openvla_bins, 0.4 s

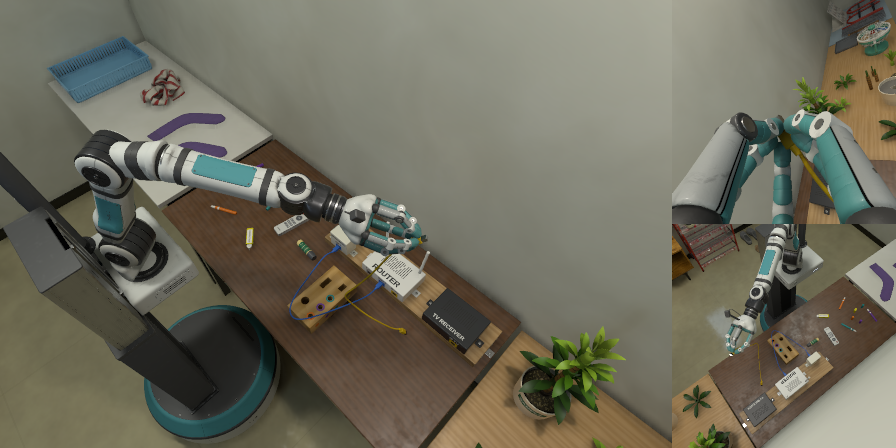R 153 26 812, 94 35 -4, -17 55 82, 13, tips 0 -14 147, 14 -7 147, 13 7 146, -10 11 146, -14 -5 147. Base. Camera 2049, -5 -60 -80

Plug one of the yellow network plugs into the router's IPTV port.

125 199 147 131 107 125 38 128 128 128 128 128 128 128 129 129 128 128 128 128 128 128 128 128 128
